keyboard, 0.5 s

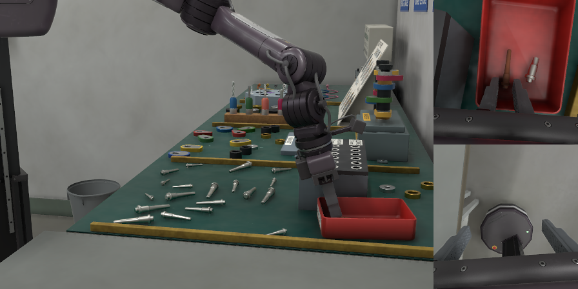R -489 307 808, 0 100 0, -99 0 -13, 110. L 224 374 1032, 30 95 -3, -8 0 -100, 21. Base. Camera 1311, 0 23 97, 100 1 0

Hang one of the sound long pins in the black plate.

L> a60 r63 w2 q2 j7 z12
